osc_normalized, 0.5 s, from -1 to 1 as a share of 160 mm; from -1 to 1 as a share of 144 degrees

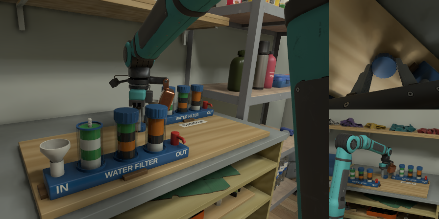R 694 -227 37, 0 -1 -100, 73 -68 0, 49. Camera 144 185 267, 70 -67 -25, -68 -73 5

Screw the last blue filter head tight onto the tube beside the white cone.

[-0.117, 0.169, 0.266, 0.001, 0.002, 0.045, 0.26]
